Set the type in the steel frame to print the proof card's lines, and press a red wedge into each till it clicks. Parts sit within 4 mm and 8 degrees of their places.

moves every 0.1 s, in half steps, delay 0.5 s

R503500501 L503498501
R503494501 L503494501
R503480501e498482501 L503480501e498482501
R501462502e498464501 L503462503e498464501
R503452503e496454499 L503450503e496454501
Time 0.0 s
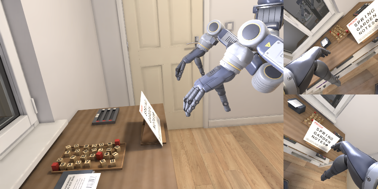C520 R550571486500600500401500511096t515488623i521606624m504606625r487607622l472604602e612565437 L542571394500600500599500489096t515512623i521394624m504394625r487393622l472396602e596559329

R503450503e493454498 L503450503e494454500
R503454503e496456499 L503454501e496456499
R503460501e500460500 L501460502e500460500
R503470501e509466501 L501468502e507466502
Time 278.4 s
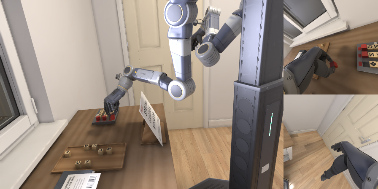C520 R580555577500600500454500589096t515488623i521606624m504606625r487607622l472604602e574549498 L445613501489599500590510542005t515467624i516438625m507456563r490458556l478459551e533574459

L500510502500506502500
hold
L502500498502500500500
hold
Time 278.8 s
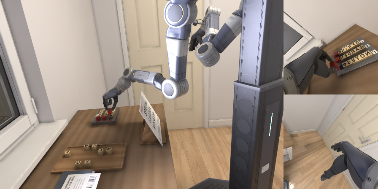C520 R580555577500600500454500589096t515488623i521606624m504606625r487607622l472604602e573549498 L440619520485599499599515500005t515467624i516438625m507456563r490458556l478459551e528574461

hold
L502502498
L502506498500498500500
L502510498
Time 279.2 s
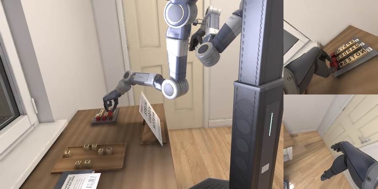C520 R580555576500600500454500589096t515488623i521606624m504606625r487607622l472604602e573549498 L440620521484599500599516497005t515467624i516438625m507456563r490458556l478459551e528574461

L500510500
L500508502500498500500
L502506504
L503508506t503484495m500499499r500499500
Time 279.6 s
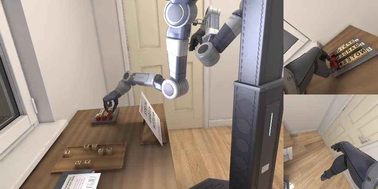C520 R580555577500600500454500589096t515488623i521606624m504606625r487607622l472604602e573549498 L440621521484599500599516498005t515467624i516438625m507456563r490458556l478459551e528574461

L502510504
L502508500
L504508500
hold
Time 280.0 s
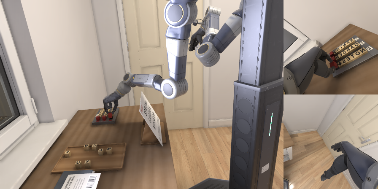C520 R580555577500600500454500589096t515488623i521606624m504606625r487607622l472604602e573549498 L440623521485599500599515499005t515467624i516438625m507456563r490458556l478459551e527574462

L504502500502500498500
L500502500501500490500
L496504498501500484500
L492504499500500480500
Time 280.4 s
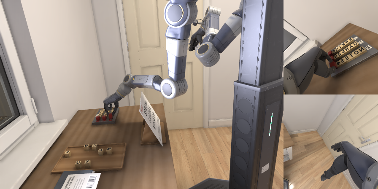C520 R580555577500600500454500589096t515488623i521606624m504606625r487607622l472604602e573549498 L440625522484599500599516499006t516467624i516438625m507455562r490457556l478459551e527574462

L492506499500500482500
L496508498499500490500
L502510500
L504512498
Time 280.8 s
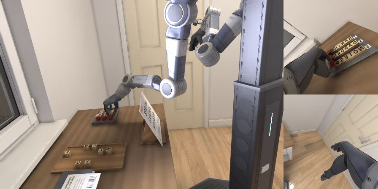C520 R580555576500600500454500589096t515488623i521606624m504606625r487607622l472604602e573549498 L440627522489599500599511499006t516467624i516438625m507455562r490457556l478459551e526574462

L502516498
L502520498
L504522498
L504522498
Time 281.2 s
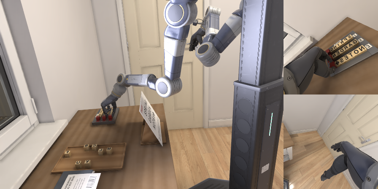C520 R580555577500600500454500589096t515488623i521606624m504606625r487607622l472604602e573549498 L438628521500600500600500499006t516467624i516438625m507455562r490457556l478459551e521573465

L504518498
L504512498t502483494
L504508496
L506504495
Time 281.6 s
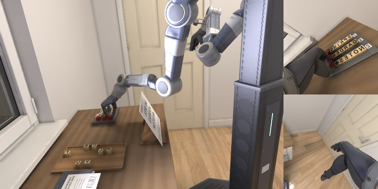C520 R580555576500600500454500589096t515488623i521606624m504606625r487607622l472604602e574549498 L438628522499600500600501499006t515468624i516439625m507455562r490457556l478459551e521572465

L506498497
L506498497
hold
hold
hold
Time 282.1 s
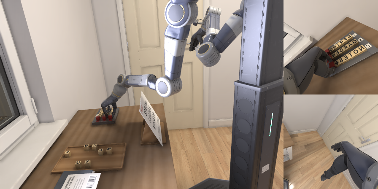C520 R580555577500600500454500589096t515488623i521606624m504606625r487607622l472604602e573549498 L438629522499600500600501499006t515468624i516439625m507455562r490457556l478459551e521573465

hold
hold
L502502500
L502506500
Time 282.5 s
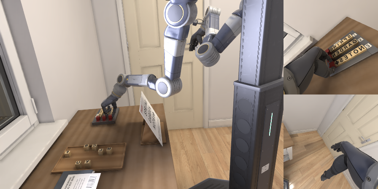C520 R580555577500600500454500589096t515488623i521606624m504606625r487607622l472604602e573549498 L439628521499600500600501499006t515468624i516439625m507455562r490457556l478459551e522573465

L502510500
L502514498
L502518498
L502522498
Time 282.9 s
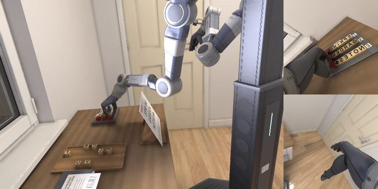C520 R580555577500600500454500589096t515488623i521606624m504606625r487607622l472604602e573549498 L439628521499600500600501499006t515468623i516439625m507455562r490457556l478459551e522573465

L502522498
hold
L504518496
L504514496
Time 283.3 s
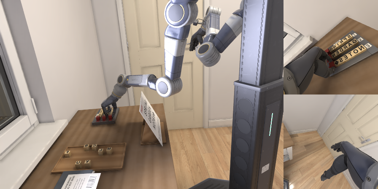C520 R580555576500600500454500589096t515488623i521606624m504606625r487607622l472604602e574549498 L439629522499600500600501499006t515468623i516439625m507455562r490457556l478459551e521572465

L504510496
L504504496
L506500497
L506496497
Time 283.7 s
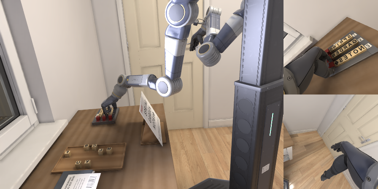C520 R580555576500600500454500589096t515488623i521606624m504606625r487607622l472604602e574549498 L439629522498600500600502499006t514468623i516439625m507455562r490457556l478459551e521573465

hold
L504498498
hold
hold
